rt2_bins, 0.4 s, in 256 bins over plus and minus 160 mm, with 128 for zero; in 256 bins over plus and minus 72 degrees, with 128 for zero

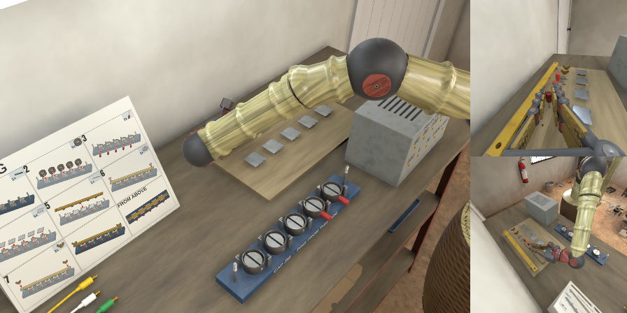R 713 281 948, 46 -82 -34, -87 -49 0, 12. Base. Camera -99 910 1740, 60 -44 -67, -59 -81 0

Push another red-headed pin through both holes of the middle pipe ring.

0 128 129 147 128 128 128 242 128 128 128
